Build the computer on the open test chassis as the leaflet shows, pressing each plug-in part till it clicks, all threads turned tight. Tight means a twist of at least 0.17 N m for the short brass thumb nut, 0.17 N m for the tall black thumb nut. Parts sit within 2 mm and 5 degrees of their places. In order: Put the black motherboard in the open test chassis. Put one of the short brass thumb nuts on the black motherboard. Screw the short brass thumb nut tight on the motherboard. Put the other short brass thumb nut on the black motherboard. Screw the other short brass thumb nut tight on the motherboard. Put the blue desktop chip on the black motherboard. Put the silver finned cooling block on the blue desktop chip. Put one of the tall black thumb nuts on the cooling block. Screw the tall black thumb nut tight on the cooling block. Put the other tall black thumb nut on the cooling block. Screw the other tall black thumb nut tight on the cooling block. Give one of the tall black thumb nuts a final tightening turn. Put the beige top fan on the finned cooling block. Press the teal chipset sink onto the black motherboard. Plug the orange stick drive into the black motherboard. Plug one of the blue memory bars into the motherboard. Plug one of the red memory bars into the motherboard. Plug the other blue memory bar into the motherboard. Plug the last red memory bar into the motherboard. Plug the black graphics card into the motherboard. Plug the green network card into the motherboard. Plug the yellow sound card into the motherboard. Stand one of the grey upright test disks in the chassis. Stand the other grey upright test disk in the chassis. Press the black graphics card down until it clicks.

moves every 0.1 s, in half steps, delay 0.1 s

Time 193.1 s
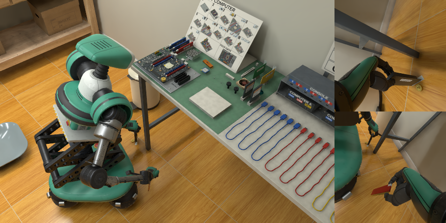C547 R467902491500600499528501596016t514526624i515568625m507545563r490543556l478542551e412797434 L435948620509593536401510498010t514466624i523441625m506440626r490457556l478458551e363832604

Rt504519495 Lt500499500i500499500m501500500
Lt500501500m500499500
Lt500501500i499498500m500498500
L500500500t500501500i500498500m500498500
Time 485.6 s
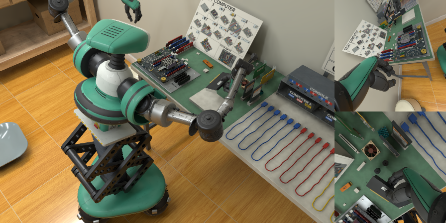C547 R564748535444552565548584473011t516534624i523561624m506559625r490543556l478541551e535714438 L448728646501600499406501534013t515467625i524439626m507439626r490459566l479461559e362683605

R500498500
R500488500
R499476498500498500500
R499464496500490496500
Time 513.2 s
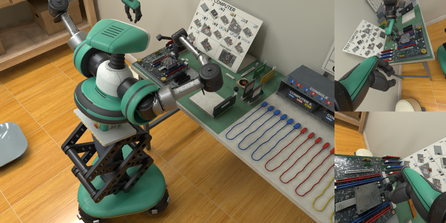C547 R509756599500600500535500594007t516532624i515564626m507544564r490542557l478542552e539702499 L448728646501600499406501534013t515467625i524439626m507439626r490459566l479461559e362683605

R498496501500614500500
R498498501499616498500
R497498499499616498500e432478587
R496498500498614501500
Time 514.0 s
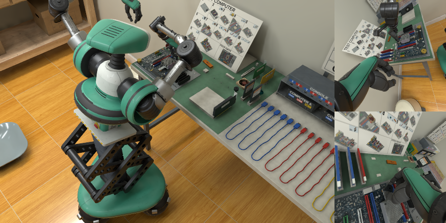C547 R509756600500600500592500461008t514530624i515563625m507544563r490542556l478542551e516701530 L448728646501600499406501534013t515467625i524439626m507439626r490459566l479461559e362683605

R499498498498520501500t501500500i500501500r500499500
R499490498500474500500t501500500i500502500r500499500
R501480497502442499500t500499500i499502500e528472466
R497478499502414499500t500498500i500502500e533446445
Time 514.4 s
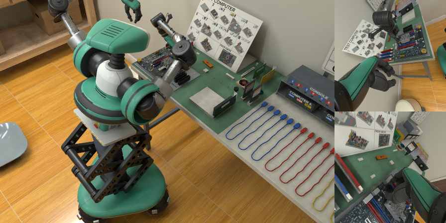C547 R509755600501600499593499463011t515529625i515565626m507544563r490542556l478542551e517700529 L448728646501600499406501534013t515467625i524439626m507439626r490459566l479461559e362683605

R495484498500394500500t500495500i500505500m500500502r500500501l500499501e545450427
R497492497500384500500t500494500i500505500m500498504r500499502l500500503e566482415
R500496496500382500500t500496500m500498507r500499506l501498505e576514413
R503498497503382501500m499499507r500499505l500499503
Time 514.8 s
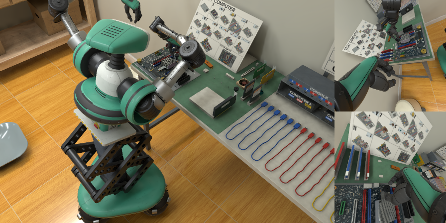C547 R508752599501600499593500536018t515524625i515570626m507543566r490541558l478541553e529695514 L448728646501600499406501534013t515467625i524439626m507439626r490459566l479461559e362683605

R504498499503382501500m499501506l501498504e564534414
R506498498500382500500m500500502r500500502
R506498498500386500500m500500502r500500502l501499503
R506500498503390501500m500501502r500500502e534558455
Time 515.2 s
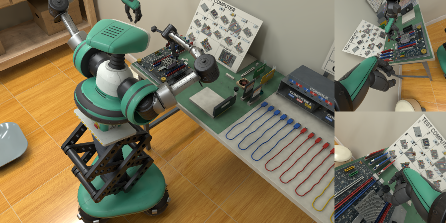C547 R509752599501600498535501594019t515523624i515571626m506543572r490540563l479539558e540703498 L448728646501600499406501534013t515467625i524439626m507439626r490459566l479461559e362683605

R506500500503394503500m500501502r500500502
R505500502501398502500r500500502e512556504
R505502502501398502500e502548527
R503502503499394503500
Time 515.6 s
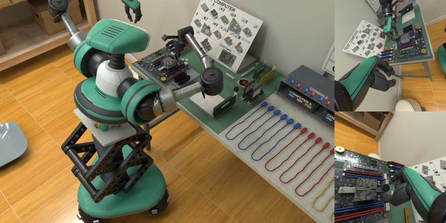C547 R509752599501600499463501593020t515523624i515571626m506543574r490540566l479539559e543714498 L448728646501600499406501534013t515467625i524439626m507439626r490459566l479461559e362683605

R503500503499388503500
R499504503499386503500e462530587
R494510502501390502500
R493516503501406502500t500505500i500494500
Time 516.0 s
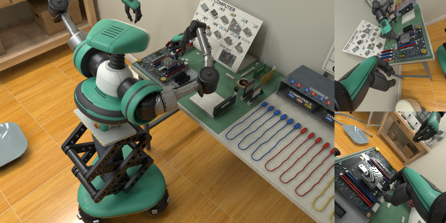C547 R510753599500600500405500530020t515523624i515571626m506543574r490540566l479539559e536720514 L448728646501600499406501534013t515467625i524439626m507439626r490459566l479461559e362683605

R494518500498436501500i500493500
R497514499497466499500t500505500i500493500
R499508498497486499500t500505500i500497500
R502504499t500505500
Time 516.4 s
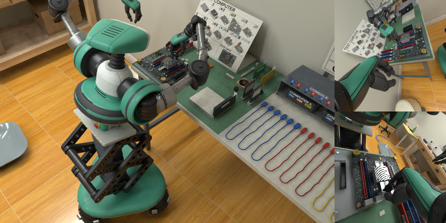C547 R509755600499600500400499499011t515529625i515566626m506543574r490540566l479539559e530722523 L448728646501600499406501534013t515467625i524439626m507439626r490459566l479461559e362683605

R502502499i500499499
Rt501503499i501491498
Rt501509497i502484496m500500497r500501498l500501498
R500500500500504500500t502515495i503479494r500500497l501500497
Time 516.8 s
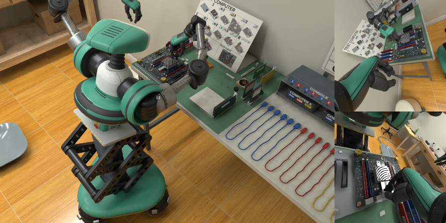C547 R509755600500600499400500499009t515531624i515564626m507544573r490541565l479539558e530722523 L448728646501600499406501534013t515467625i524439626m507439626r490459566l479461559e362683605

R504500499500536500500t502516495m500500497l501500497e528498462
R507500497499580498500m500500497r500500497l501500497
R509498496502608499500m500500497r500500497
R507498495502616499500m500500497l500500498e552482399
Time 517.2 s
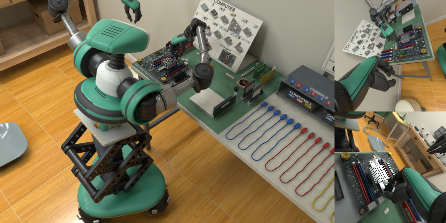C547 R509756599500600499415501552007t516533624i515565626m507544569r490540561l479539555e538722511 L448728646501600499406501534013t515467625i524439626m507439626r490459566l479461559e362683605

R505498496503614501500t500514495m500500497r500500497l500500498e536462409
R503498497503610501500
R503498497503606501500t499513496m500500497r500501497l500501498
R501498497501602502500e495436474
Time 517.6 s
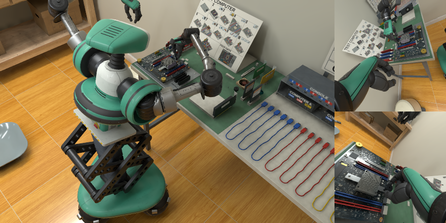C547 R509756599500600499466501594007t516533624i515565626m507544566r490540559l479540553e543713496 L448728646501600499406501534013t515467625i524439626m507439626r490459566l479461559e362683605

R501498497500602500500m500500497
R499498498500602500500m500501498r500501499l500501499
R499498498500606500500e467444538
R497498499500610500500
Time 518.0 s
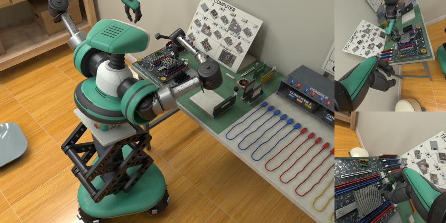C547 R509756599499600499536501593008t516532624i515564626m507545563r490541557l478541551e539701499 L448728646501600499406501534013t515467625i524439626m507439626r490459566l479461559e362683605

R497498499499614498500t499514495i503480493r499501499l500501499e443454577
R496498500499616498500
R496500501499616498500e429480591
R496500500498616501500
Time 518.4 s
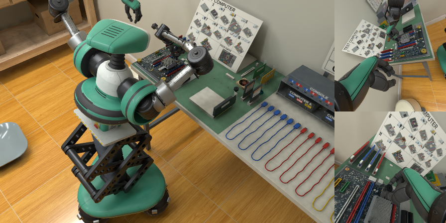C547 R509756599500600500593500538009t514531624i515563626m507545563r490542556l478542551e527694515 L448728646501600499406501534013t515467625i524439626m507439626r490459566l479461559e363683605

R497498499498616501500
R500500500498616501500e449554581
R501500497497604499500t501512497i502487496
R501500497497564499500t501504499i501496499
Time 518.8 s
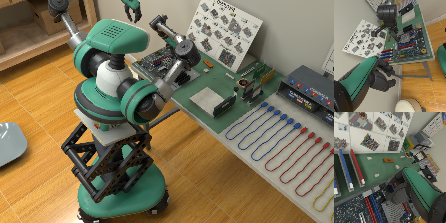C547 R509756600500600500589500455009t514530624i515563625m507545563r490542556l478542551e516702531 L448728646501600499406501534013t515467625i524439626m507439626r490459566l479461559e363684605

R499496498499516498500t501500500i500501500e486498509
R499490498500472500500t501500500i500502500
R499480498500440500500t500499500i499502500e527470464
R497482499500412500500t500498500i500502500e538452441
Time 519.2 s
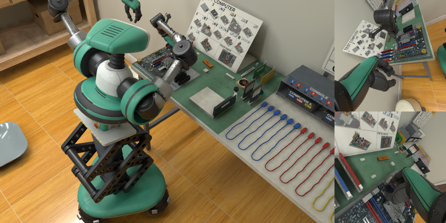C547 R509754599501600499596499471012t514528624i515565626m507545563r490542556l478542551e517700529 L448728646501600499406501534013t515467625i524439626m507439626r490459566l479461559e362683605

R496486500502392499500t500494500i500506500m500500502r500499502l500499501e549454426
R497490497500384500500t500495500r500500504l500498504e565484418
R500494496500382500500m500498507r500499503l501497504e577512409
R502500495501382502500t501499500i500501500m499498508r500499506l501499505
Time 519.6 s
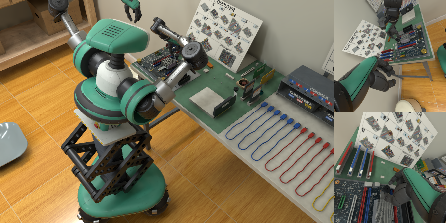C547 R508752599501600499588500548019t514523624i515571626m507544566r490542559l478540554e529695513 L448728646501600499406501534013t515467625i524439626m507439626r490459566l479461559e362683605

R504498499503382501500m499499507e564532410
R504498499503384501500m500500502r500499505l500500503
R504498499502386499500m500501502r500500502l501499502
R506500498501392502500r500500502l500500502
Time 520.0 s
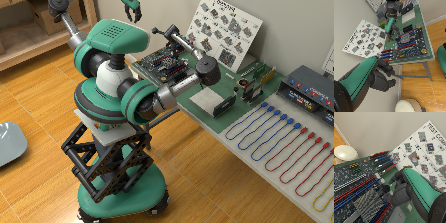C547 R509752599501600499524501597019t515523624i515571626m506543572r490540565l478539558e540704498 L448728646501600499406501534013t515467625i524439626m507439626r490459566l479461559e362684605

R506500500501396502500
R507500502501396502500l500500501e510550505
R505500502501396502500m500500501
R503500503499394503500
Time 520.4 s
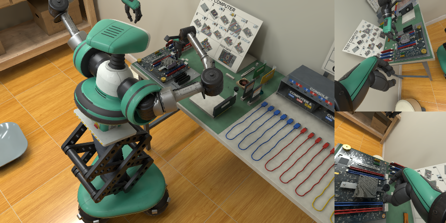C547 R510752599501600499452501588020t515523624i515571626m506543574r490540566l478539559e543714498 L448728646501600499406501534013t515467625i524439626m507439626r490459566l479461559e362683605

R501502502499390503500e477540575
R499504503499386503500
R495510504501390502500
R493516503501408502500t500505500i500494500e446506584
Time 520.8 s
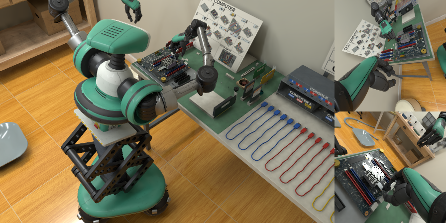C547 R510753599500600500404500529019t515523624i515571626m506543574r490540566l478539559e536721515 L448728646501600499406501534013t515467625i524439626m507439626r490459566l479461559e362684605

R494518500498440501500
R497512499497468499500t500505500i500494500
R499508498t500504500i500496500
Rt500504500i500499500
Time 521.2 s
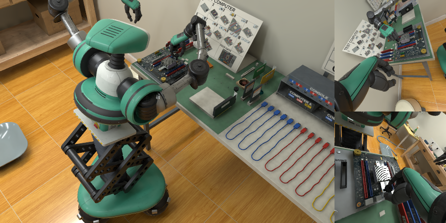C547 R509756600499600499400499499011t515529624i515566626m506543574r490540566l478539559e530721523 L448728646501600499406501534013t515467625i524439626m507439626r490459566l479461559e362683605

Rt500504500
R502500499500500500500t500502500
Rt500504499i501490498m500500499r500500499
Rt501510496i502483495m500500497r500500497l501501498
R502500499500520500500t501513495i503481494
R506498498499562498500t501514495i503481494m500500497r500500497l501501497
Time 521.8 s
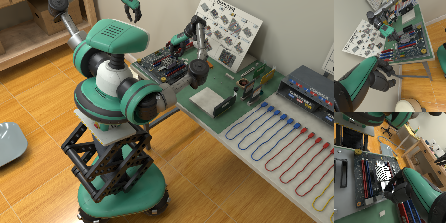C547 R509756600499600499400499500008t516531624i515565626m506543572r490540564l479539558e531721521 L448728646501600499406501534013t515467625i524439626m507439626r490459566l479461559e362683605

R509498496499598498500t501515495m500500497r500500497e561498406
R507498495502614499500m500500497l500500498e557484397
R505496496502616499500t502514496i503481494m500500497r500500497l500500498e542470403
R505496496503612501500
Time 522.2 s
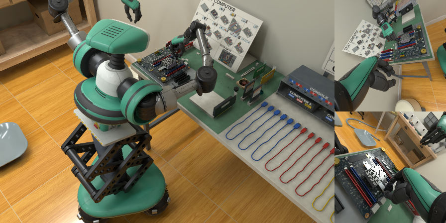C547 R509756599500600499422501562007t515533623i515565626m506544569r490540561l479540555e541719503 L448728646501600499406501534013t515467625i524439626m507439626r490459566l479461559e362683605

R503496497503606501500m500500497r500501497l500501498
R501496497503604501500e499434464
R499496498502602499500t501513496m500500497r500501497l500501498
R499496498502602499500
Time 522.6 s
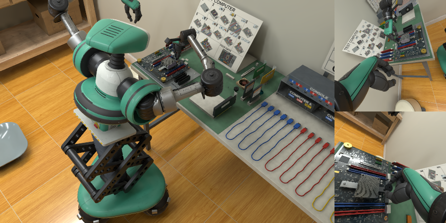C547 R509756599500600499494501600007t516533624i516565626m506544565r490541558l478541553e542707495 L448728646501600499406501534013t515467625i524439626m507439626r490459566l479461559e362683605

R499496498500604500500
R497496499500608500500i502480493m500501498r500501499l500501499e460448553
R497498499500612500500e448450571
R498498501499616498500
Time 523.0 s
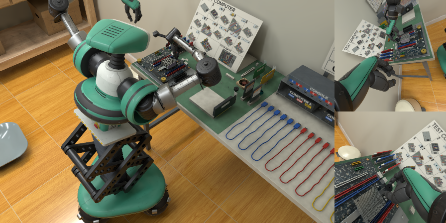C547 R509756599499600500556501583007t515532624i516564626m506544563r490542556l478542552e535697505 L448728646501600499406501534013t515467625i524439626m507439626r490459566l479461559e362683605

R496498501499616498500e431474590
R496498501497614499500t502515495i502482494r500501499
R496498500498614501500
R498498501498614501500e444538579
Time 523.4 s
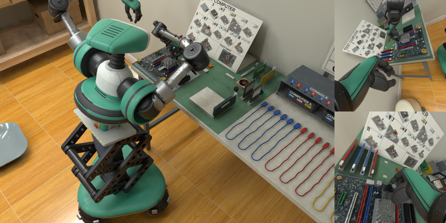C547 R509756599500600500599500516008t515531624i515564625m507545563r490543556l478542551e522695522 L448728646501600499406501534013t515467625i524439626m507439626r490459566l479461559e363683605

R502500499497614499500t503514496i503484495e451556574 Le500502500
R501500497497582499500t501507498i501493498
Rt500501500i500501500
R501492497500486500500t500499500i499502500e507486489
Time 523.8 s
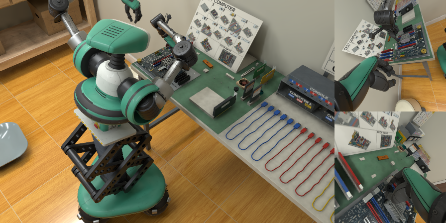C547 R509756600501600499588499452009t514530624i516564626m507545563r490543556l478542551e515703532 L448728646501600499406501534013t515467625i524439626m507439626r490459566l479461559e362683605

R501484497500452500500t500499500i499502500e521472471
R499478498502422499500t500499500i500502500e532452449
R496482500500398500500t500498500i500504500e544450430
R495488498500384500500t500494500i500505500m500499505r500498504l501498503e563476418
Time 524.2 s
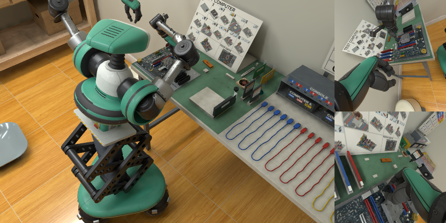C547 R509752600501600500600499499013t515528624i515567626m507545563r490543556l478542551e520695523 L448728646501600499406501534013t515467625i524439626m507439626r490459566l479461559e362683605

R499496496500382500500t500495500m500499506r500499503l500499503e573504415
R503498497501382502500i500502500m500501507r500498507l500499504
R503498497501382502500m500500506r500499504l500499502
R503498497503382501500m500500502l501498504e558540416
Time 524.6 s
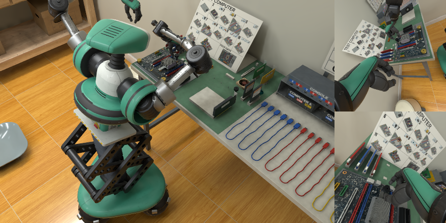C547 R509752599500600499575501567020t515523624i515571626m507544569r490541561l478541555e535698506 L448728646501600499406501534013t515467625i524439626m507439626r490459566l479461559e362683605

R504500499502384499500m500500502r500500502
R504498499503388501500m500500502l501499503
R506500500501394502500r500500502
R507500502501396502500m500500502r500500502
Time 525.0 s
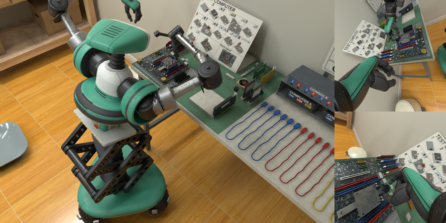C547 R509752598501600499503501600020t515523624i515571626m507544572r490540564l479539558e542708496 L448728646501600499406501534013t515467625i524439626m507439626r490459566l479461559e362683605

R505502502501398502500r500500502l500500501e504548518
R503502501501396502500
R503500501501390502500
R501502504499386503500e466534585
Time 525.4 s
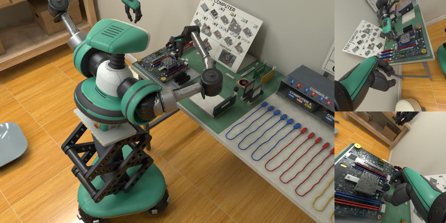C547 R510752599501600499435501576020t515523624i515571626m507544574r490540566l479539560e541718503 L448728646501600499406501534013t515467625i524439626m507439626r490459566l479461559e362683605

R498508505499388503500
R493514503501398502500t500503500i500496500
R494518500500426500500t500505500i500494500
R497516499499458498500t500505500i500494500
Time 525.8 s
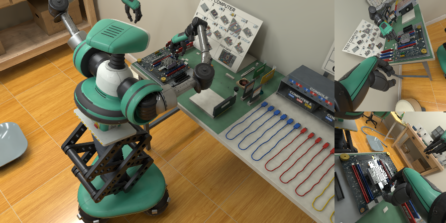C547 R509754600499600500400499507016t515525624i515568626m507544574r490540566l479539560e532722520 L448728646501600499406501534013t515467625i524439626m507439626r490459566l479461559e362683605

R499510498497482499500t500505500i500494500
Rt500505500i500499500
Rt500504500
Rt501500500i500497499
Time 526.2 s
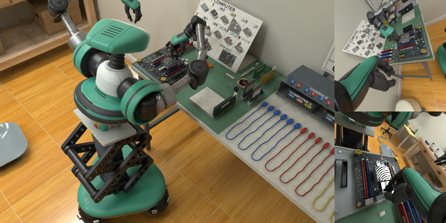C547 R509756599499600499400499499010t515530625i515566626m507544574r490540566l479539560e530722523 L448728646501600499406501534013t515467625i524439626m507439626r490459566l479461559e362683605

R502500499500508500500t501505498i502489497r500500499l500501499e507494491
R504500499499544498500t501511496i502483495m500500497r500500497l500500498e534496453
R507500497501586497500t501517495i503480494l501500497
R509498496502610499500t501515495m500500497r500500497l501500497
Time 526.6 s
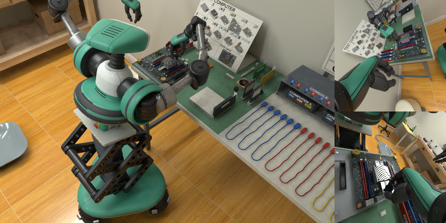C547 R509756600500600499402500519008t515532624i515565625m507544572r490540564l479539558e536722515 L448728646501600499406501534013t515467625i524439626m507439626r490459566l479461559e362683605

R507496495503616501500m500500497r500500497e548478401
R503498497501614502500m500500497l501500498e532460415
R501498497502608499500t500512496m500500497r500500497l500500498
R501498497502604499500m500500497l500500498
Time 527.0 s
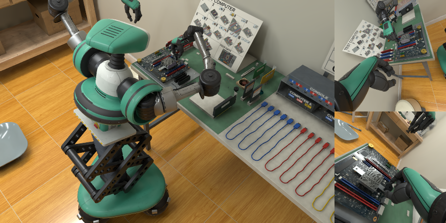C547 R509756599500600499445501583007t516533623i515566626m507544569r491540561l480539555e543715498 L448728646501600499406501534013t515467625i524439626m507439626r490459566l479461559e362683605

R501496497503602501500m500500497r499500497l500500498e494432472
R501496497503602501500
R499496498500604500500m500500497r500501498l500501498
R497498499500608500500
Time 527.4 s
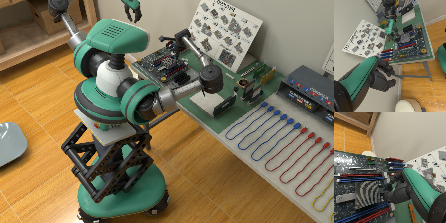C547 R509756599499600499522501598007t516533624i515565626m507544565r490540558l479539553e540703497 L448728646501600499406501534013t515467625i524439626m507439626r490459566l479461559e362683605

R498498501500612500500e452448565
R498498501499614498500t499513496m500501499r499501499l500501499
R496498501499616498500
R496498500499616498500e431486590
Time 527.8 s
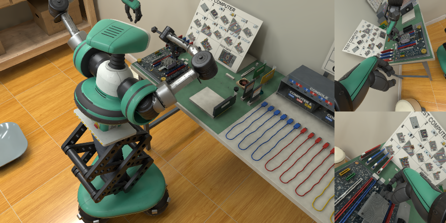C547 R509756599499600500585501552008t515531624i515564626m507545563r490542556l478541551e530695512 L448728646501600499406501534013t515467625i524439626m507439626r490459566l479461559e363683605

R496500500497616499500t500515495r500502499l500501500
R498500501497614499500
R502500499498614501500e451556579 Le500500500
R503500497498598501500t501509498i502488497
